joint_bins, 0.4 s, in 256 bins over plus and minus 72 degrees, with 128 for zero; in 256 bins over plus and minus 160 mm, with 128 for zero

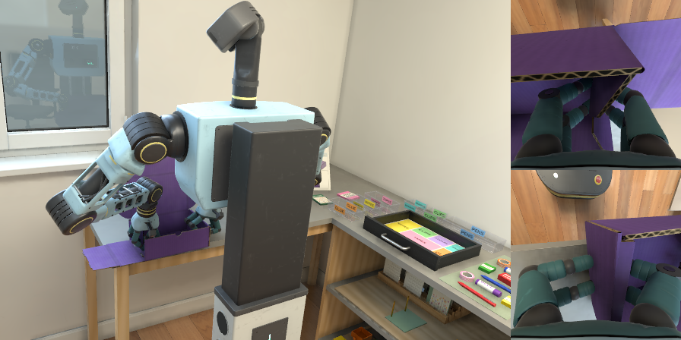R joints 34 35 -68 96 57 -68 -37, 389 -67 793, -3 30 -95, 0 95 30, 11, tips 19 -10 105, 19 18 109, -19 18 109, -19 -8 103. L joints 24 39 -63 109 27 -78 -33, 402 134 801, 26 -1 -97, 6 100 0, 0, tips 19 3 129, 19 -11 129, -19 -7 129, -19 9 130. Torso joints 772. Base. Camera -885 557 1542, 79 -52 -32, -52 -85 9

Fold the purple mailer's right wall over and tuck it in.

125 129 129 127 130 134 124 0 128 126 131 128 127 125 128 128 127 128 126 130 128 128 128 128 128 128 128 0 128 128 128 128 128 128 128 128 128 128 128 128 128 128 128 128
